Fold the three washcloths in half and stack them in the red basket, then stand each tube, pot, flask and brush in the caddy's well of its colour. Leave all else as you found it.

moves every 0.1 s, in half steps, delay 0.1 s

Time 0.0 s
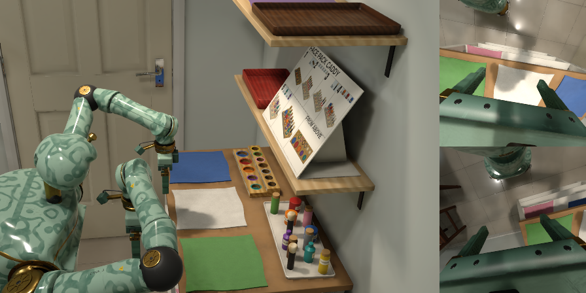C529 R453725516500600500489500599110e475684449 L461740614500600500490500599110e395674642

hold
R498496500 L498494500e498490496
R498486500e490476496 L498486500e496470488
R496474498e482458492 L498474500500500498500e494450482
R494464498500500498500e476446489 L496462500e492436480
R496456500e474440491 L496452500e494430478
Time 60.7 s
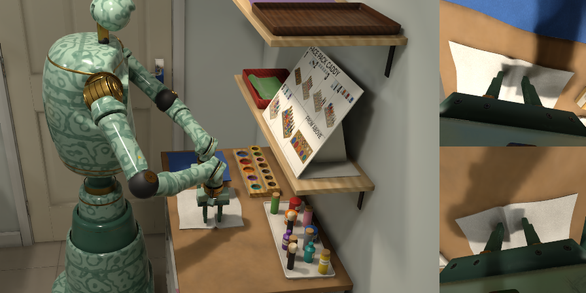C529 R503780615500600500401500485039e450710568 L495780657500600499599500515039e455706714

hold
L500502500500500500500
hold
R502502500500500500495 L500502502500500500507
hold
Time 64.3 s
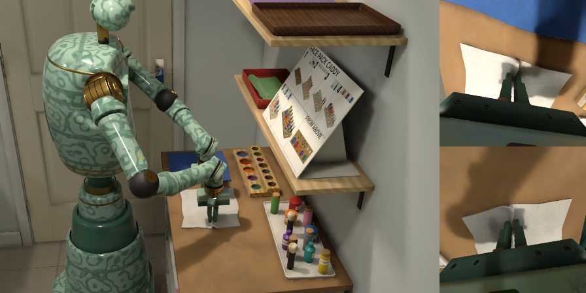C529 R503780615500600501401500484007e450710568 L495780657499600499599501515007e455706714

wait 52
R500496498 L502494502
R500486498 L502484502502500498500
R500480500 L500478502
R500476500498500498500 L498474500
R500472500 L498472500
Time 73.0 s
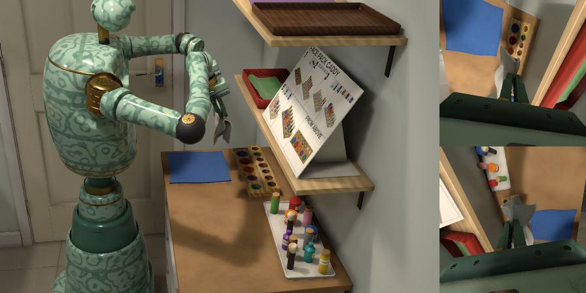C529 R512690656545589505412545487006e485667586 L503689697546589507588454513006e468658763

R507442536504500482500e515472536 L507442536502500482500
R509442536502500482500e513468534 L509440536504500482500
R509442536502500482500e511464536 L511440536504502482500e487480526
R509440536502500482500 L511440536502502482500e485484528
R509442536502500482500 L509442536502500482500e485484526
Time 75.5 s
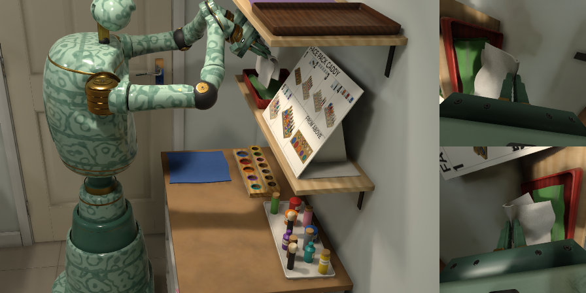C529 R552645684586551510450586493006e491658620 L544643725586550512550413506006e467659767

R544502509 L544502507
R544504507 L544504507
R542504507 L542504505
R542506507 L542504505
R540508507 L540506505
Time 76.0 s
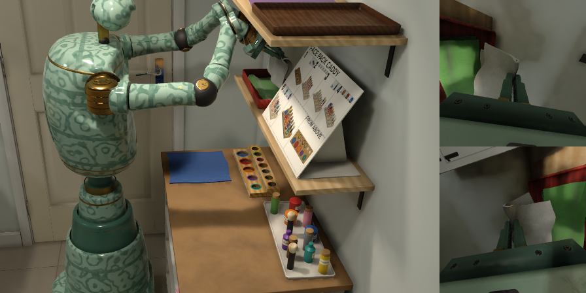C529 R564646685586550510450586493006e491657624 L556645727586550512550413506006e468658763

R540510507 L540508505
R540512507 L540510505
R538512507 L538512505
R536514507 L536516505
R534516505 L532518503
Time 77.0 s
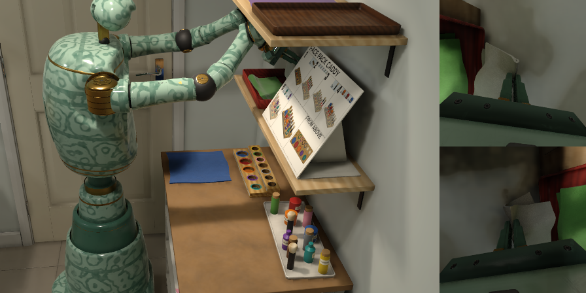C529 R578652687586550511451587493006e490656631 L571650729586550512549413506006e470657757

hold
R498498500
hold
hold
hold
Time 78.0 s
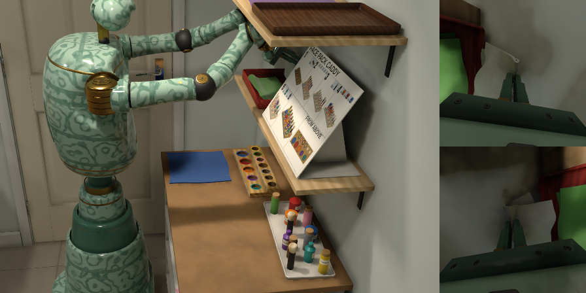C529 R578652687586550511451587494006e490656631 L571650729586550512549413506006e470657757

hold
hold
hold
hold
hold
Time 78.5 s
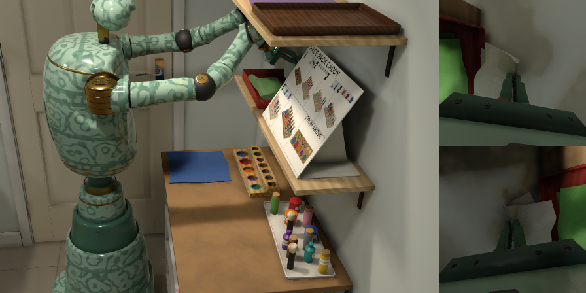C529 R578652687586550511451587494006e490656631 L571650729586550512549413506006e470657757

hold
hold
hold
hold
hold
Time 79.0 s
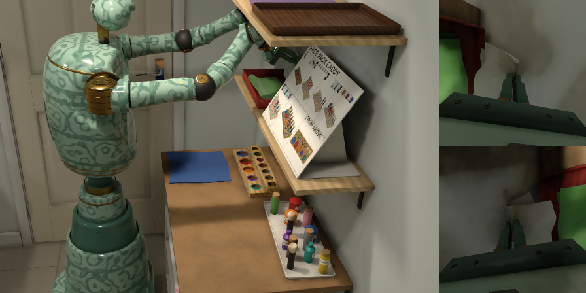C529 R578652687586550511451587494006e490656631 L571650729586550512549413506006e470657757

R498508500500500502500 L498510500500500502500
R498518502500498504500 L500520500500500504500
R500522502500498504500 L500526502498500504500
R500520500500498504500 L500524502498500504500
R498518500500500504500 L498522500500500504500
R496518500500500506500 L496520500500500506500
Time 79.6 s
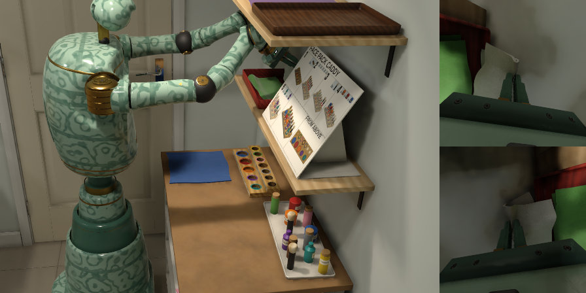C529 R578657688584553512448585493006e490658630 L571656729584553511552415507006e470660757

R496518500498498506500 L496520500498500506500
R494518498498498506500 L494518500498498506500
R490516498500500506500 L490516500500498506500
R488514498500500506500 L486514498500500506500
R486514498500498506500 L484514498500500506500
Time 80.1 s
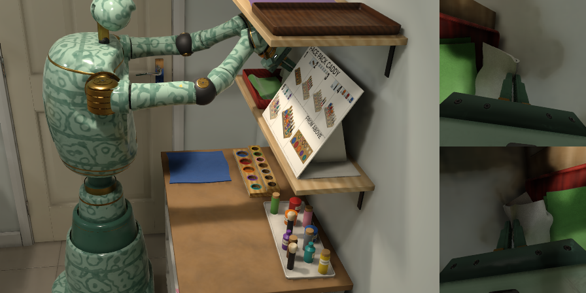C529 R577662687581557512443582492006e491660630 L569661729581557511557418508006e470662757

R484516498498498506500 L484516498500498508500
R484516498498500510500 L482516498498498510500
R482516496498500512500 L480516496498500512500
R478514498498500512500 L478516498498500512500
R476516497498500512500 L478516498498500512500
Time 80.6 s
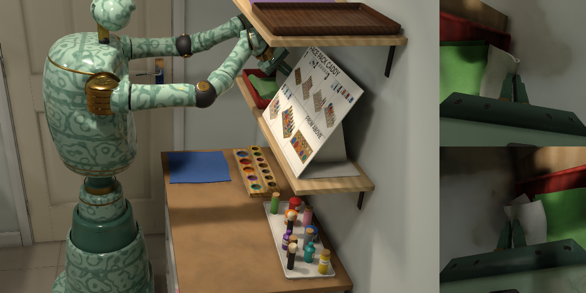C529 R573666687576564512437577490006e491662629 L565665728576564511563423509006e470663758

R476516495498500512500 L476516495498500512500
R476514495498500512500 L476514495500500512500
R484508496 L484508498500500508500
R494502498500500504500 L494502500500500504500
R498500500 L498500500
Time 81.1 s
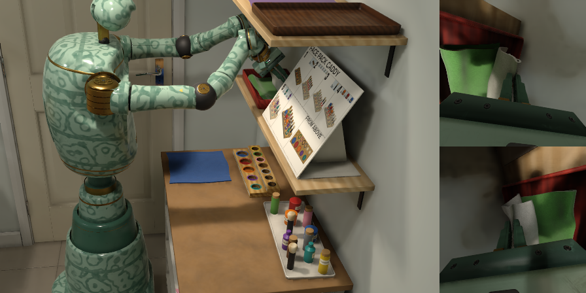C529 R568670686571570511431571489006e491663628 L560669728571570510569429510006e470664759

hold
hold
hold
R492506500500500506500 L490506500498500506500
R484514500498500510500 L482514500498500510500
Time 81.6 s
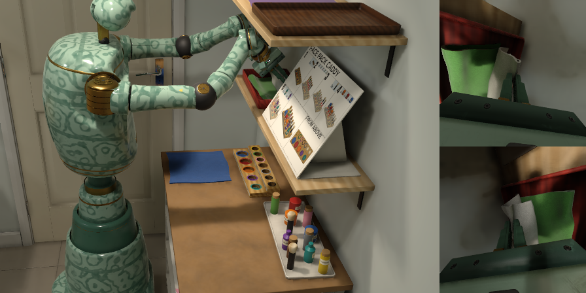C529 R568670686569572511429570489006e491663628 L560669728569572510571430510006e470664758

R480516500498500514500 L480516500498498512500
R480514498498500514500 L480516500498498514500
R482514498498500512500 L480514498498498514500
R482516498498500512500 L480514498498500514500
R480514500498498516500 L482514498498500514500
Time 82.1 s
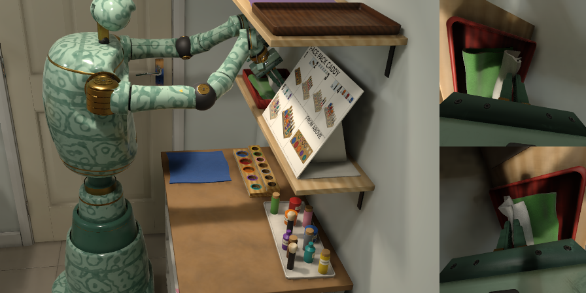C529 R563675686560579509422561488006e491664629 L555674727560579509578439512006e470665758

R480514500498498518500 L482514498498498516500
R482512500498500518500 L480512498498498518500
R482512498498500518500 L480512498498500518500
R482512498498500518500 L480512498498500518500
R482514498496498518500 L482512498498500518500
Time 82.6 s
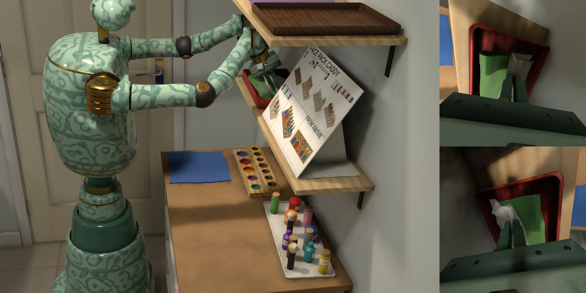C529 R558678686547588508413548487006e490662632 L550678727547588507587452514006e470664756

R484512498496498518500 L482510498498500518500
R484510498498500516500 L482510500498498516500
R484510500498500516500 L484508500498498516500
R484510500496500518500 L484508498498500518500
R486508498496500518500 L484508498496500518500
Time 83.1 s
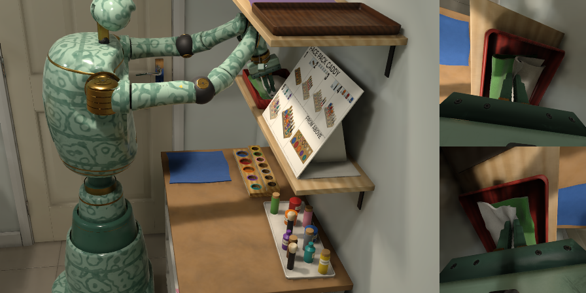C529 R555681685533594505407533485006e489659636 L546681726533594505593467515006e471661754

R486508498498500516500 L486508500496500516500
R490504500498500510500 L492504500498500510500
hold
hold
hold
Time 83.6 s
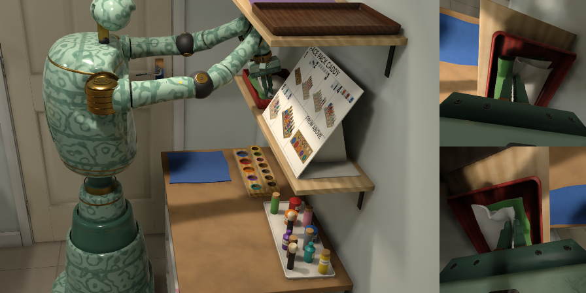C529 R553683685525597504405526484006e489657639 L544682726525597504595474516006e471659752

L498498500
hold
R498500498
R496500498
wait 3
R500498500500500500516 L498500500500500500517
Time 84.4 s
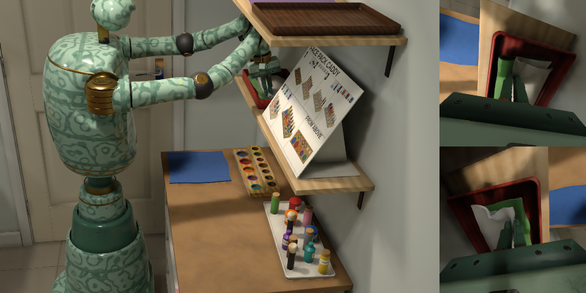C529 R553683685525597504405526484006e489658638 L544682726525597504595474516006e471659752

hold
R498498500
hold
R498496500 L498496500
R498492498 L498490500
R496486498502500498500 L496486500502498498500
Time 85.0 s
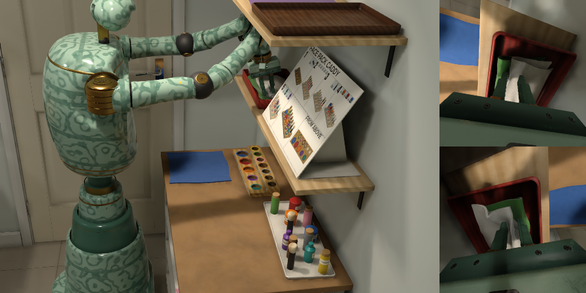C529 R553682685525597504405526484022e489657639 L544682726525597504595474516023e471659752

R494482498 L494484498
R494480498500500498500 L492480498
R494478498500500498500 L492478500500500498500
R492476498500500496505 L490476500500500496505
R488472496502500492500 L486474498502500492500
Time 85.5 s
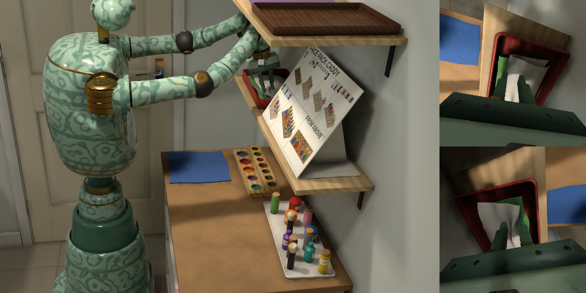C529 R551678684527596505405527485022e489656637 L543677726527596505595473516023e471657753

R484468496502500488504 L482470496502500488509
R478466494502500488500 L478466494502500488500
R474462493502500488504 L476462495502500488504
R470458493502500488500 L472460493502500488500
R474466495500500490500 L476468493502500490500
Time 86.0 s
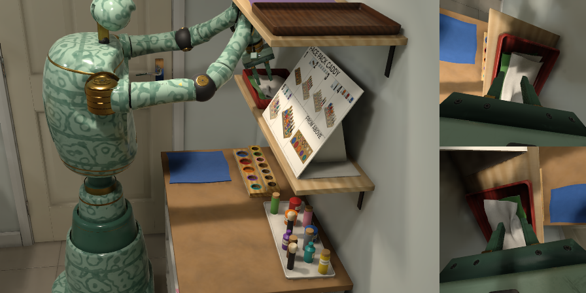C529 R547669683537593506409538485035e491656629 L538668725537593507591462516036e469655760

R486482498 L486482496
hold
hold
L500500500
hold
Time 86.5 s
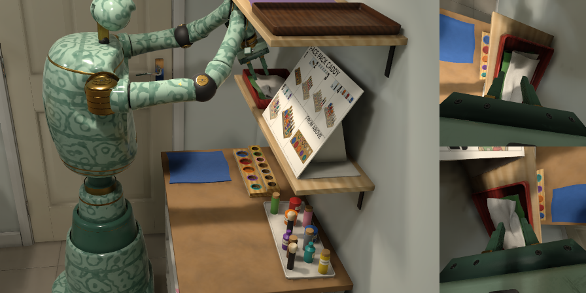C529 R544666683540591506410541485035e491655628 L536665724540591507590459515036e468654761

hold
R496498500
hold
hold
hold
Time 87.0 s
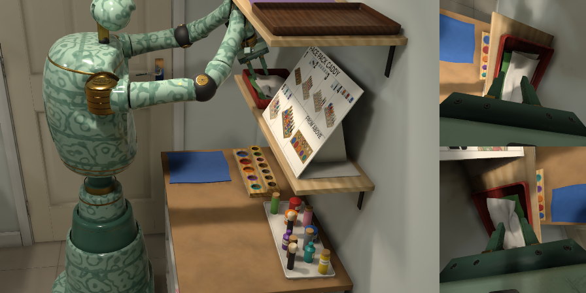C529 R544666683540591506410541485035e491655628 L535665724540591507590459515036e468654761

R512500506500500500494 L492498506
R526504515500500500489 L484498510500502498500e489496528
R530506521 L482496514
R528508521500500500494 L482496514498502498500
R528512517 L482496512500502498500
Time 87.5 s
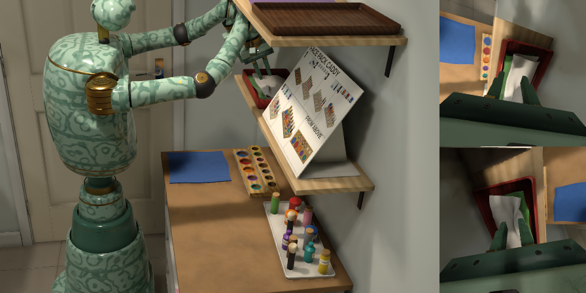C529 R550667686539592506409540485018e489654635 L532665727542591507590458514036e466653767

R526514515502502498494 L482498512500502498500
R524516513 L482496512
R524518513 L482498512500502498500
R524526513 L488498508
R522532510
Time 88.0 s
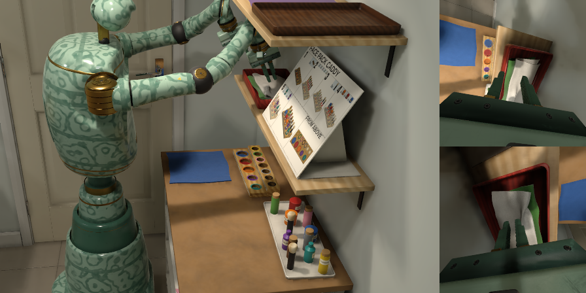C529 R557672690540592507409540486012e488654641 L528664730544590506589456513036e464654772

R520536508 L500498500
R514536506
R504532504500500500500
R496524500
R494516498500500502500
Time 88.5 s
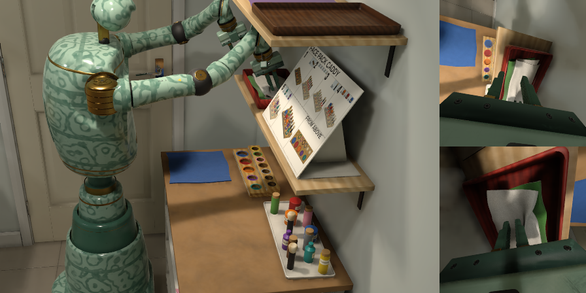C529 R559681691540592506410540486012e488657642 L528664730543590506589456513036e464653772

R492512498
R488506498500500504500
R486500498498500506500
R484498498498500508500
R482498498498500508500
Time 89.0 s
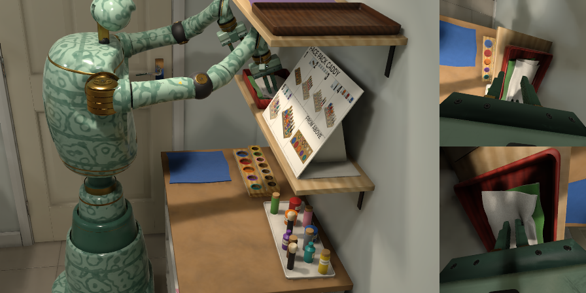C529 R557683691536593506408536486012e488659642 L528664730543590506589456513036e464653772

R480500496500500506500
R480500496500500506500
R480500496498500508500
R480500496498500508500
R480498496498500508500
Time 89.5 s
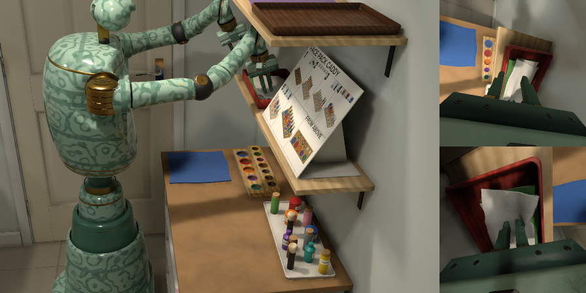C529 R552683690530595505406530486012e488660640 L528664730543590506589456513036e464653772

R482500494500500508500
R482498496500500508500
R484498496498500508500
R488492496
R490486494500500500500
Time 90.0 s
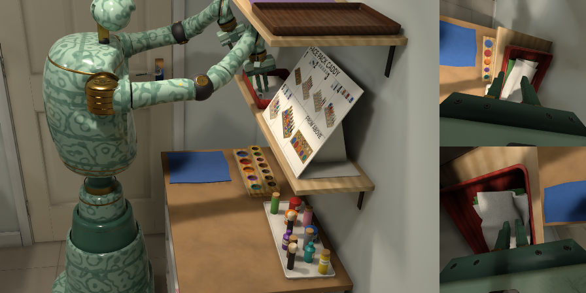C529 R548682689524597504404524485012e488659640 L528664730543590506589456513036e464653772

R492478492
R492470492500500496508
R490466494500500492500
R488466492502500488507
R486464488502500486500
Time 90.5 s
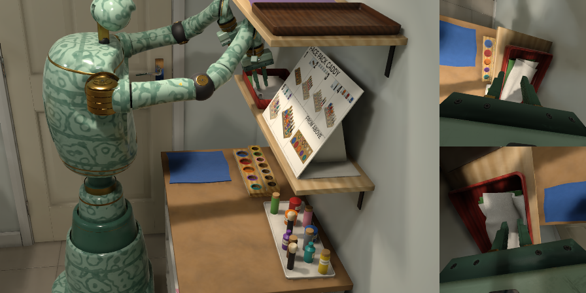C529 R546675687530595505406530486027e490658635 L528664730543590506589456513036e464653772

R482460486502500486508
R480456486502500486500
R480458488502500488500
R486472492
hold
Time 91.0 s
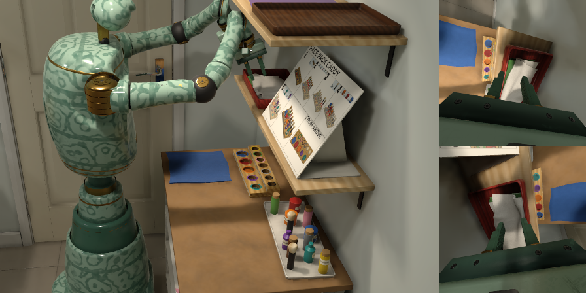C529 R542665684540591506410541486035e491656628 L528664730543590506589456513036e464653772

R498500500500500500500
R500500500
hold
R502500500500502500492
R518508498500508496500
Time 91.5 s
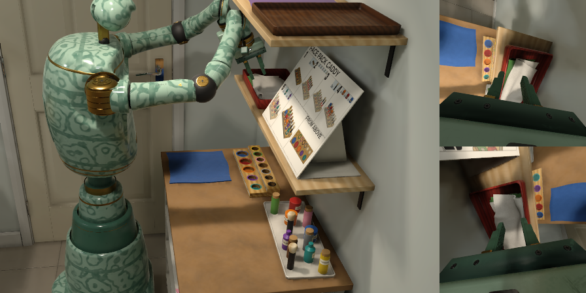C529 R542665684540591506410541487033e491656628 L528664730543590506589456513036e464653772

R538518499500514490486
R548522499500518488500
R544522499500520486493
R536518497500520486500
R530518499502518488500
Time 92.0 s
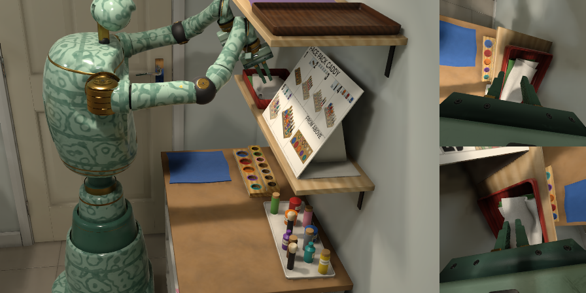C529 R552671683550587499413550501012e490660632 L528664730543590506589456513036e464653772

R524522499502512492500
R518524498
R514522496
R510520498
R508518498
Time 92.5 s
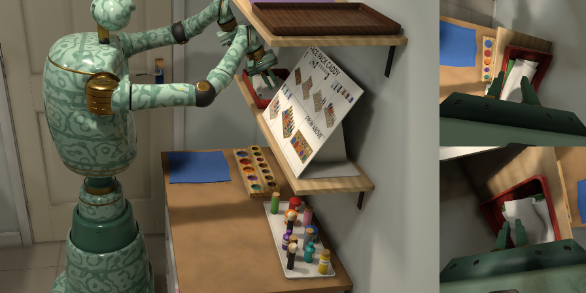C529 R558677682552585497415552506012e490663632 L528664730543590506589456513036e464653772

R506516500
R506514500
R502512500
R502508500
R502504500
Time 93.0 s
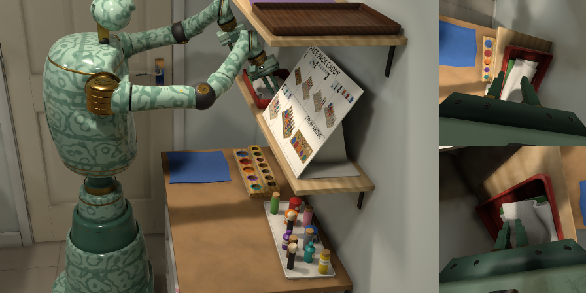C529 R559680683552585497415553505012e490665632 L528664730543590506589456513036e464653772

R504502502
R504502502
R506500502
R508500502
R508500502
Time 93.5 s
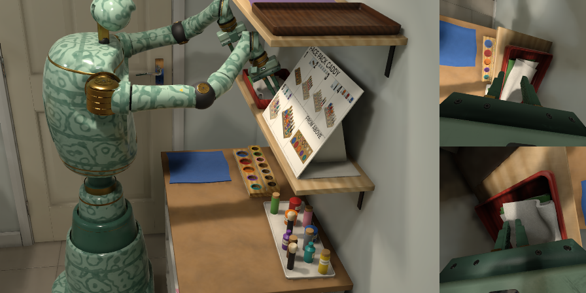C529 R561681683552585497415552505012e490664634 L528664730543590506589456513036e464653772

R508498504
hold
hold
hold
R500500498
hold
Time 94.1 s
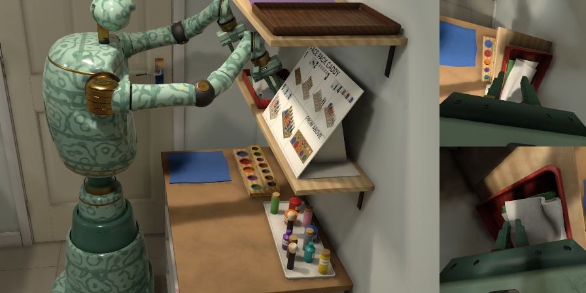C529 R562681684553585497415553505012e490663635 L528664730543590506589456513036e464653772

R500504500
R498506500
R498506500
R498504500498500498500
R500504500
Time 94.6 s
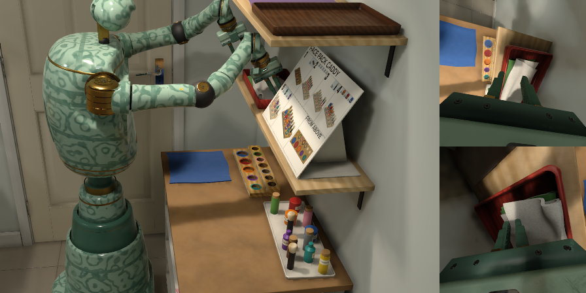C529 R562682684553585497415553505012e490664635 L528664730543590506589456513036e464653772

R500502500500500500500
R502500502
R504500502
R506500502
R508500502
